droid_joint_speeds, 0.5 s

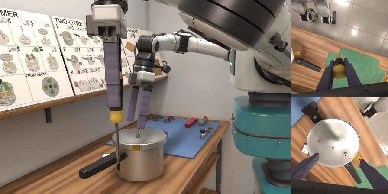R joints 103 22 -96 103 95 -74 50, 448 -4 193, 15 17 -97, -52 85 7, 128. L joints 117 66 -87 108 -70 113 -119, 381 330 328, 0 0 -100, -26 97 0, 29. Torso joints 373. Base. Camera 194 789 412, 26 -95 -16, -97 -26 -3

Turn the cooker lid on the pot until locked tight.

[-0.33, -0.41, 0.25, -0.95, 0.45, -0.22, -2.11, 0.05, 0.00, 0.00, 0.00, 0.01, 0.00, 0.00, 0.00, 1.00, 0.001, 0.000, 0.000, 0.000]
